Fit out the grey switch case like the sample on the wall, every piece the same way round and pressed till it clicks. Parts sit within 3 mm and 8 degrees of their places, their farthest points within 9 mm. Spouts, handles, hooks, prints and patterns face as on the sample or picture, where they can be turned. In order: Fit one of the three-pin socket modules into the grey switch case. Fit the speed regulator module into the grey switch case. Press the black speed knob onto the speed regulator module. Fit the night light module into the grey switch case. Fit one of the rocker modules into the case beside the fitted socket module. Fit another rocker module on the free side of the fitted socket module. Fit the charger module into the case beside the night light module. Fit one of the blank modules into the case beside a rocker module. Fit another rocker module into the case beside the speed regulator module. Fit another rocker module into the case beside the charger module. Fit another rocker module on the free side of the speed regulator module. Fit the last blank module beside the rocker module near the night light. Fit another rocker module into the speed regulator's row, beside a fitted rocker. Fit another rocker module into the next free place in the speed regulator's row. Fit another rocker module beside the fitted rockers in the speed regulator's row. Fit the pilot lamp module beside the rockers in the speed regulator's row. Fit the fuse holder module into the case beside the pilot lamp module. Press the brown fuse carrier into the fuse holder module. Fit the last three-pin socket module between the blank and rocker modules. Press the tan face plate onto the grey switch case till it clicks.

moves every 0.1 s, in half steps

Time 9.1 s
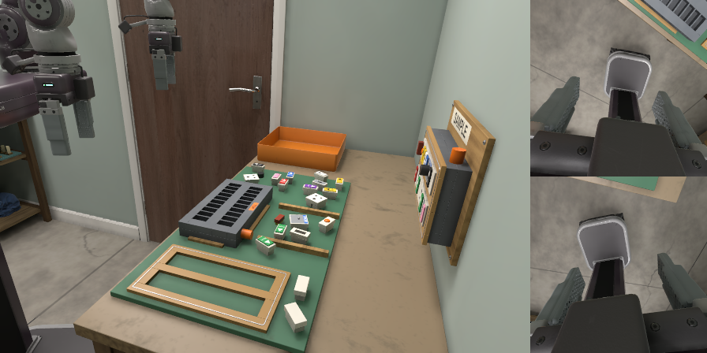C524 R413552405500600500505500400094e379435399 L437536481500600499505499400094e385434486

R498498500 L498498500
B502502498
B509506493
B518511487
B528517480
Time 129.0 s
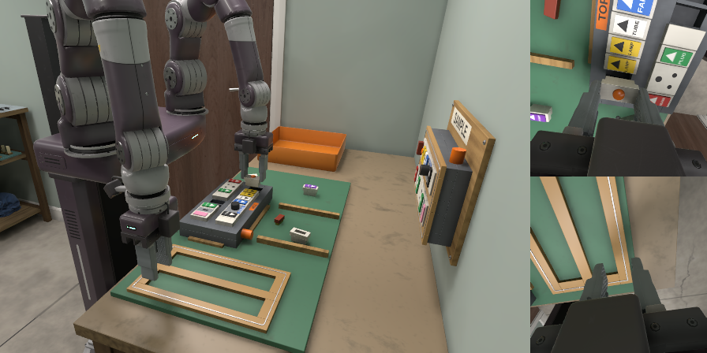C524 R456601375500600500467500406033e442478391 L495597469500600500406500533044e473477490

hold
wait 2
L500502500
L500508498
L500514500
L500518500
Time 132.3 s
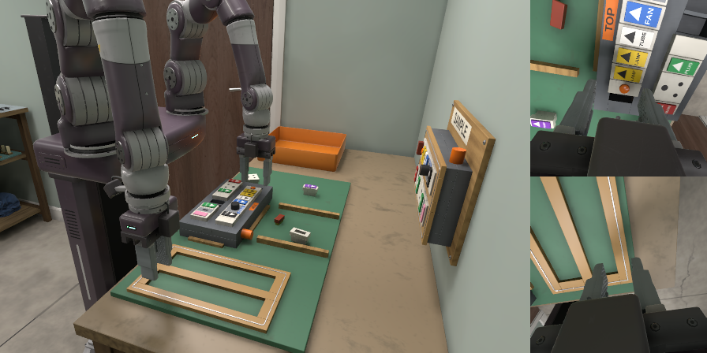C524 R456601375500600500467500406033e442478391 L498597465500600500406501534055e474479488

L542492440500508500500
L552500425500510500500
L556500416500510500500
L558500414500510500500
L558500414498510500500
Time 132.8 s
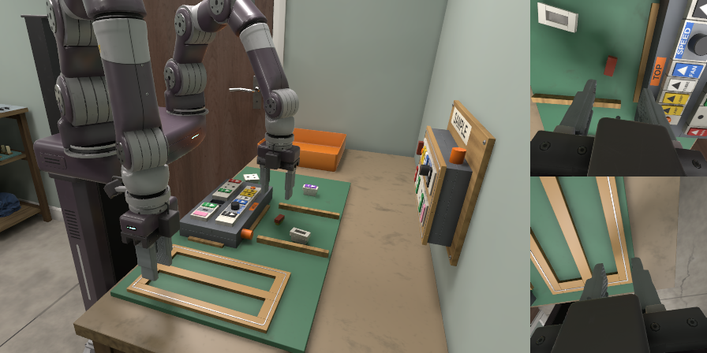C524 R456601375500600500467500406033e442478391 L512597443499600501409499543055e481487477

L558502416498510500500
L556508418498510498500
L550516429498508498500
L540520441498506498500
L524518463
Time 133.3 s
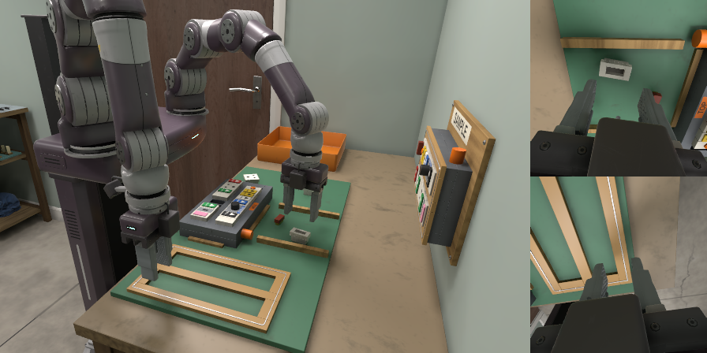C524 R456601375500600500467500406033e442478391 L524600425499600501413499549055e488502466

L511512483498502500500
L505504497
hold
L500498502498500498500
hold
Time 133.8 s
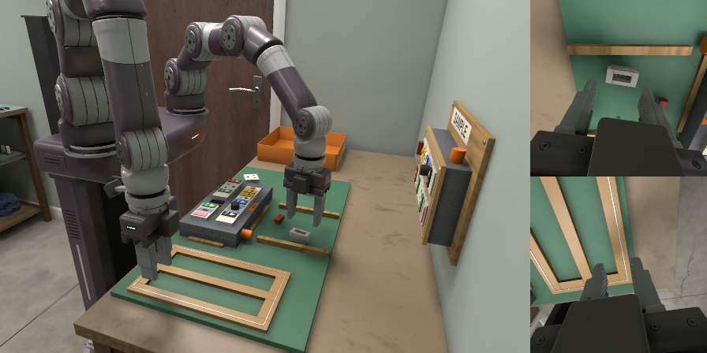C524 R456601375500600500467500406033e442478391 L526602422500600500413500550055e489504465

hold
L498504502
L496510501
L494518501
L494524501
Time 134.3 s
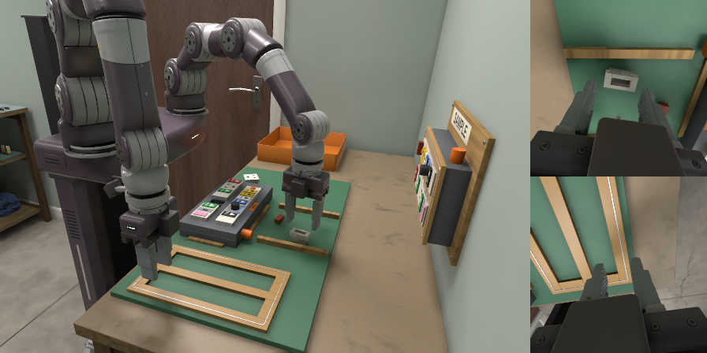C524 R456601375500600500467500406033e442478391 L525605422500600500413500550055e489506464

L495528503
L498528502
L498522502
L498512502500500500460
L500504502500500500460
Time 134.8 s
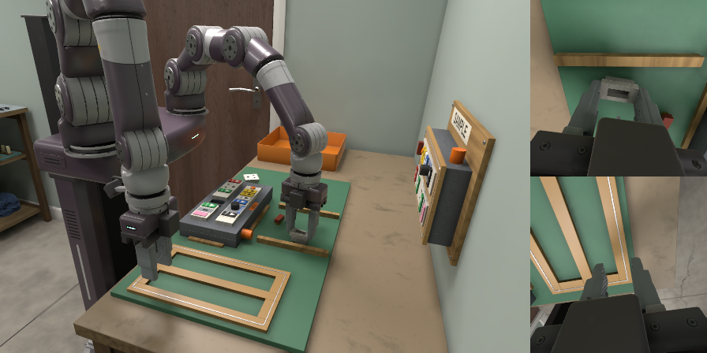C524 R456601375500600500467500406033e442478391 L525611422500600500413500550044e490510463

L499500504500500500460
L499500504500500500490
L499498504500500500490
L498488502500500500490
L498472502
L497440506
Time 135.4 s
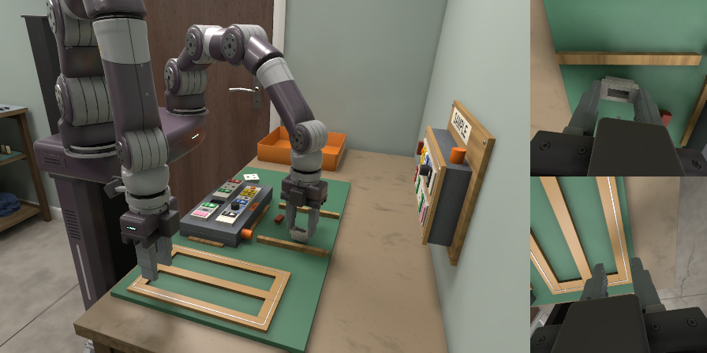C524 R456601375500600500467500406033e442478391 L525609422500600500413500550044e489508463

L494416513500498500500
L483422534500496500500
L468446560500494502500
L454470584500492502500
L446488601502490500500
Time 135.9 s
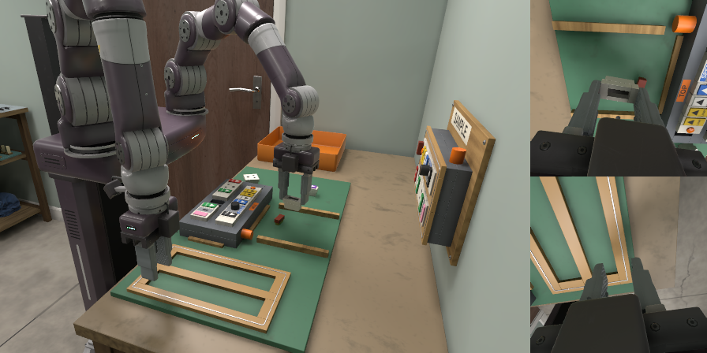C524 R456601375500600500467500406033e442478391 L519593434500600499411501546044e484490473

L440496610502490500500
L439498614502490502500
L437500614502488502500
L440504610502488502500
L448512595502490500500
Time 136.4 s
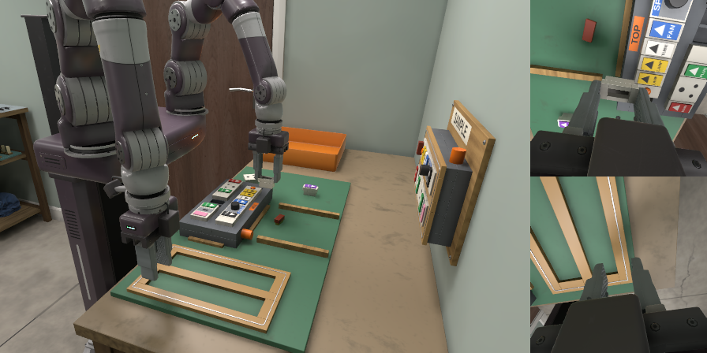C524 R456601375500600500467500406033e442478391 L505593460500600499407501537044e475478488

L457520578502494500500
L472518550502496500500
L486510526
L492504511
hold
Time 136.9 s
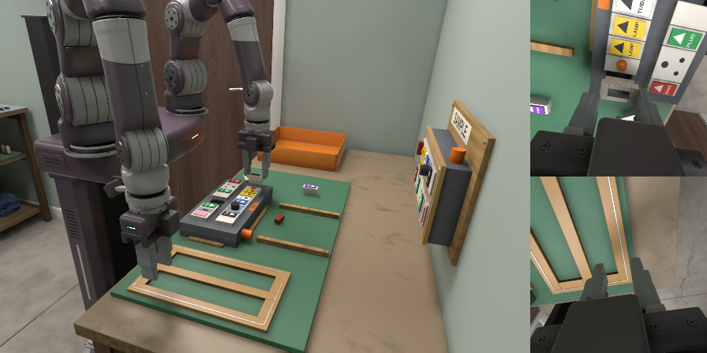C524 R456601375500600500467500406033e442478391 L497597474500600501406500533044e474477493

hold
L500498502
hold
L500504500
L500508500
L500514500
L498518502
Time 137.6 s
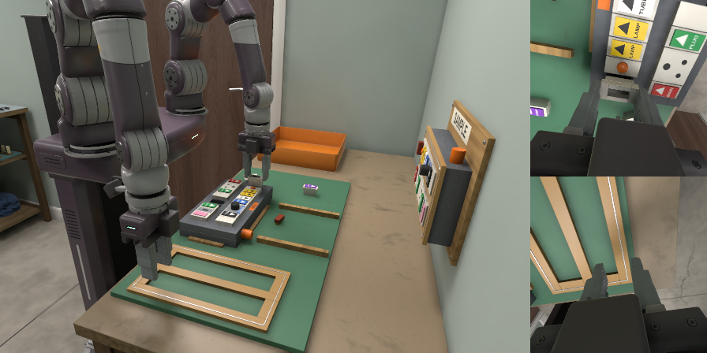C524 R456601375500600500467500406033e442478391 L498599474500600501406500533044e475478492

L498518502498498500500
L498516502
L500516502
L500518502
L498520502
